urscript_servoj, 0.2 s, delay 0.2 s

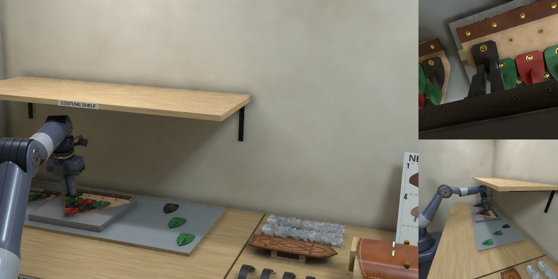R joints -16 45 40 -3 82 16, 664 160 63, 22 0 -98, 1 -100 0, 10. Torso joints 232. Base. Camera -804 -773 684, 92 30 -25, 31 -95 3
servoj([-0.2791, 0.7926, 0.6943, -0.0572, 1.4386, 0.2742])
rq_move(232)
set_torso([0.232])
set_base([0.000, 0.000, 0.0000])

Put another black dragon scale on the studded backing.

servoj([-0.2786, 0.7951, 0.6927, -0.0576, 1.4387, 0.2736])
rq_move(207)
set_base([0.000, 0.000, -0.0001])
